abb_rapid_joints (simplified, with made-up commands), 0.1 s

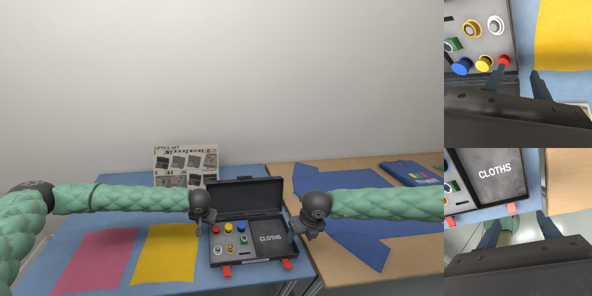R joints 93 65 -123 134 -112 67 -115, 503 -296 182, 0 0 -100, 13 -99 0, 70. L joints 66 43 -96 123 54 -78 73, 582 86 131, 15 -4 -99, 22 98 -1, 51. Torso joints 858. Base. Camera 152 -1 836, 83 2 -55, 2 -100 0
T_ROB_R: MoveAbsJ [92.6,65.2,-123.1,133.9,-112.1,67.3,-114.5], v10, fine, tool0;
T_ROB_R: g_MoveTo 70.4;
T_ROB_L: MoveAbsJ [66.2,42.6,-96.3,123.3,53.7,-77.9,72.8], v10, fine, tool0;
T_ROB_L: g_MoveTo 51.3;
Set_torso [857.6];
Set_base [0.0,0.0,0.0];

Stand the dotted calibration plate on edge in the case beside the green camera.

T_ROB_R: MoveAbsJ [92.5,65.2,-123.2,133.9,-112.1,67.2,-114.6], v10, fine, tool0;
T_ROB_L: MoveAbsJ [67.6,48.8,-97.6,125.4,52.5,-73.7,65.1], v300, fine, tool0;
Set_base [0.0,0.1,0.0];
